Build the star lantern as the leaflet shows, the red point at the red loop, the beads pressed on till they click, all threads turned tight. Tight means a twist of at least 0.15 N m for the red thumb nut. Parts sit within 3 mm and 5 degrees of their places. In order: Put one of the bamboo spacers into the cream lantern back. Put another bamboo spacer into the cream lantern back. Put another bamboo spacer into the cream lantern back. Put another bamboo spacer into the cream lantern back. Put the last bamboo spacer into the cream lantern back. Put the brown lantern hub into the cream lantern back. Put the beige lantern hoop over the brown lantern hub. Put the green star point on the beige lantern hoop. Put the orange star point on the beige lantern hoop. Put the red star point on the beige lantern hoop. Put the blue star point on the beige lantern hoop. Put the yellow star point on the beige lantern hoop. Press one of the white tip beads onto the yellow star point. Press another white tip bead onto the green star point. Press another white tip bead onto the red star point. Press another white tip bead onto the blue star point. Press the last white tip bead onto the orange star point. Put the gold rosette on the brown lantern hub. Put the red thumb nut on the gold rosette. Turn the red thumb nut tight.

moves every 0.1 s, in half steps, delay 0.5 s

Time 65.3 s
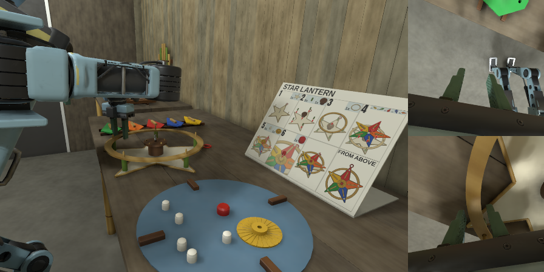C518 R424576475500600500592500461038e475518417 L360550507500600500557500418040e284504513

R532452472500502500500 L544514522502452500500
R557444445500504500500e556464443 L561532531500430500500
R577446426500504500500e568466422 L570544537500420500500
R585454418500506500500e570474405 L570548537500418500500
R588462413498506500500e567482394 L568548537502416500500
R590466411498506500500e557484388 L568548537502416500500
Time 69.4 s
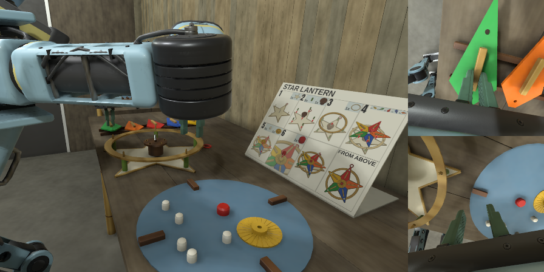C518 R495550407500600500586500448038e499507331 L398576524501600499587499550011e321511525

L568482397498456500500e599486476
L568486397500458500500e601490468
L566488398500458500500e601494459
L567490400500458500500e599494452
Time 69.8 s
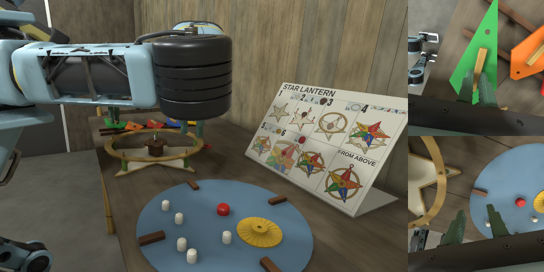C518 R495550407500600500586500448038e499507331 L410569506501600500570499572011e335509525

L562494407500460500500e589496450
L547494429500470500500
L529498456498482500500
L514500480498490499500
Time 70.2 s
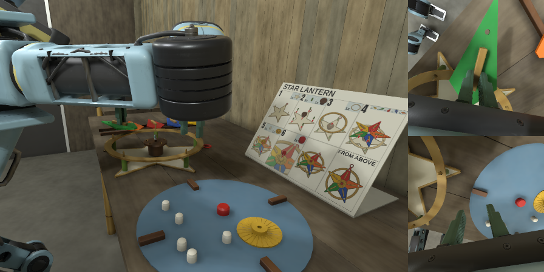C518 R495550407500600500586500448038e499507331 L425565484500600499544500590011e357507520

hold
L500500500
hold
hold
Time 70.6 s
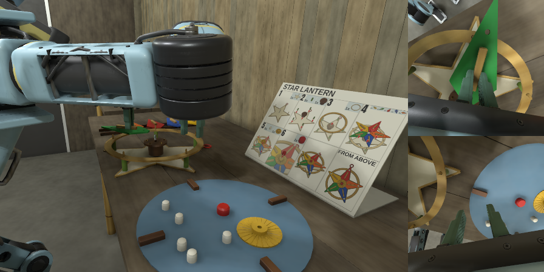C518 R495550407500600500586500448038e499506331 L437563464500600500517500598011e375505510

L500508500500500498500
L502516500
L502520500500498498500
L502518500
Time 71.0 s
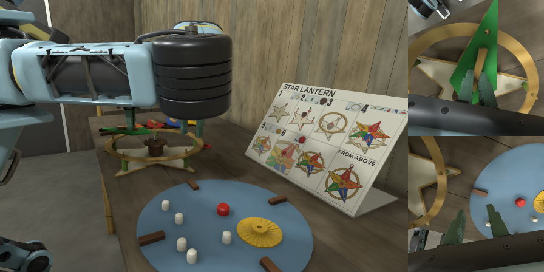C518 R495550407500600500586500448038e499506331 L439563462500600499513501599011e377506509

L500518500
L500516500
L500516500
L500516500
hold
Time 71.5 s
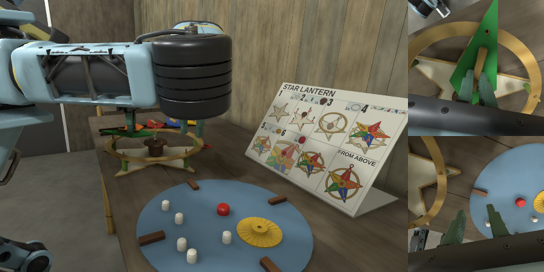C518 R495550407500600500586500448038e499506331 L440566462502600498513502599011e377507509

hold
hold
L500500500500500500517
hold
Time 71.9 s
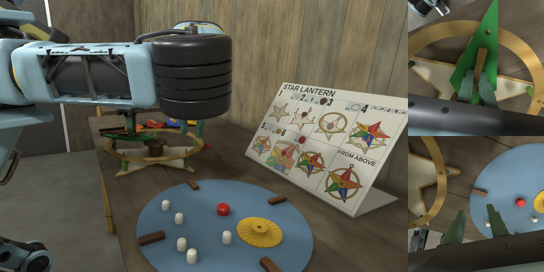C518 R495550407500600500586500448038e499506331 L440569462502600498512502599011e377509509

hold
hold
L500492500500498500500
L499478502500494500500
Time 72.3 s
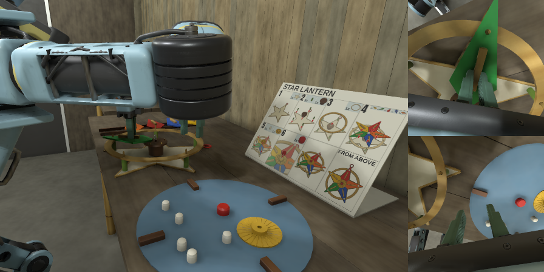C518 R495550407500600500586500448038e499506331 L440570462502600498512501599011e377510509

L482462512500476500500
L457450527500452502503
L432452541499434502500
L410464554499422502500
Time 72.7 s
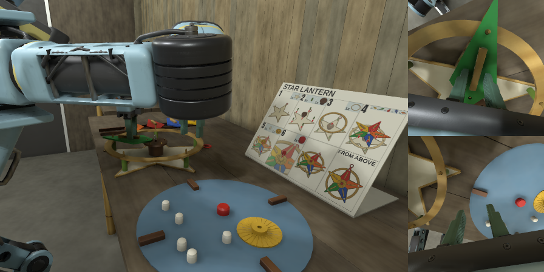C518 R495550407500600500586500448038e499506331 L440570462502600498512501599028e377510509

L397480561500416502500e391482551
L394490564500414502500e385484542
L394498564499416504500e380492533
L394504562499416504500
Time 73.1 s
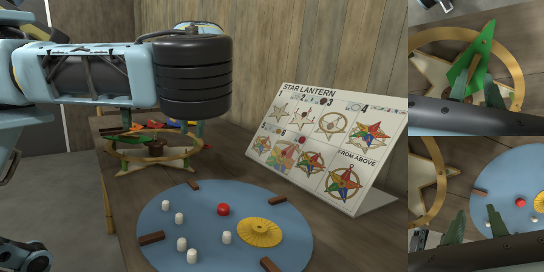C518 R495550407500600500586500448038e499506331 L433562466502600499487502599031e373506512

L394508562500414502500
L394510562500414502500
L396510564501416504500
L396512564499416504500
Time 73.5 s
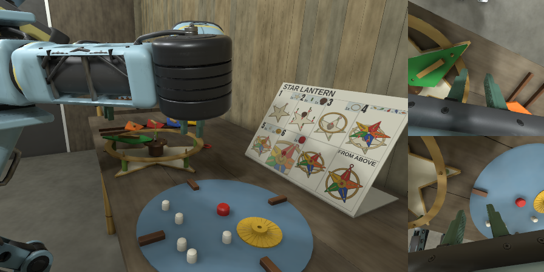C518 R495550407500600500586500448038e499507331 L412558479502600499432502573031e351502522

L396512564500414502500
L396510562500416502500
L397508560500418502500
L403508558500422502500
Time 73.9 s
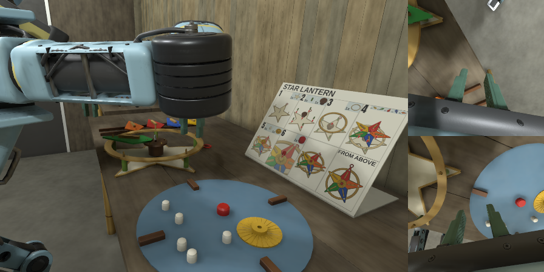C518 R495550407500600500586500448038e499506331 L389559492502600499402502518031e322504525

L419506550500434502500
L444504534500456502500
L469500518500476502500
L489500507
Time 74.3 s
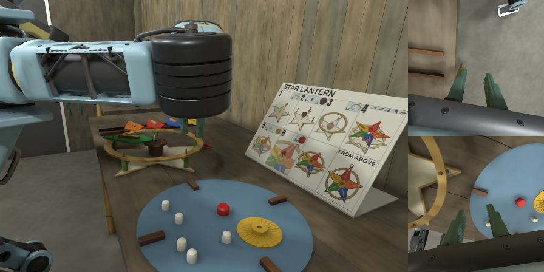C518 R495550407500600500586500448038e499506331 L366562506501600499410501457031e293507518

L499500502
hold
hold
B502501496
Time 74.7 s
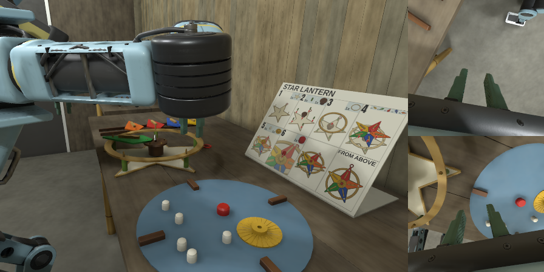C518 R495550407500600500586500448038e499506331 L351563515501600499436500423031e275508507

B507505485
B515510469
B524515454
B531518442
B535521434
